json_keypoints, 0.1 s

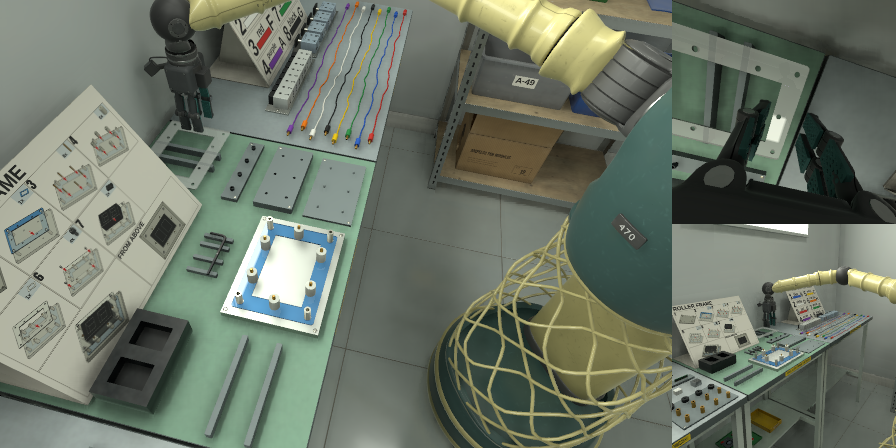R 824 -651 917, -1 1 -100, -54 -84 0, 45. Base. Camera 843 234 1568, -26 -57 -77, -94 34 6
{"arm": {"points": [824.8, -652.4, 1037.0, 841.7, -623.9, 917.1, 806.3, -678.7, 916.9]}, "base": [0.0, 0.0, 0.000]}

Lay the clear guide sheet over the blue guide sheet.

{"arm": {"points": [824.4, -650.8, 1034.5, 841.7, -622.8, 914.5, 806.3, -677.6, 914.4]}, "base": [0.3, 0.0, 0.000]}
